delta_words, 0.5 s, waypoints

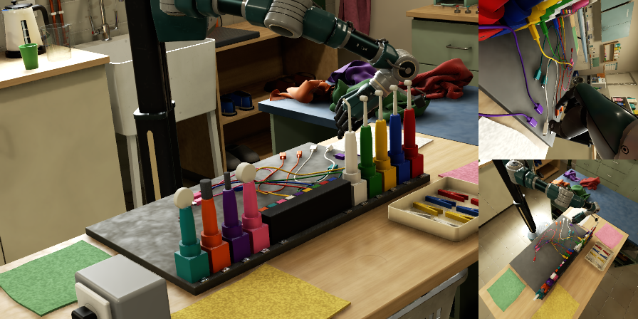R 226 623 1856, -38 82 43, -76 0 -65, 14, tips 15 27 124, 15 67 126, 7 43 74, -10 40 66, -21 39 60. Base. Camera 710, -3 34 94, 100 8 0

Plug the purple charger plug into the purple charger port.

R left 7 down 20 near 2 cw 2 open 1t500500500i500500500m500500500r500500500l500500500 B500500500
